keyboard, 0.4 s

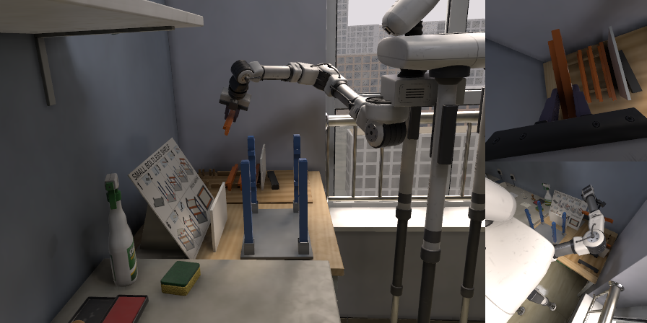R -60 278 1554, -24 81 53, 95 32 -6, 24. Base. Camera 579, -1 28 96, 100 5 0

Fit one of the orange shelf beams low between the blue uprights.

> d26 r20 s36 i1 j4 x10
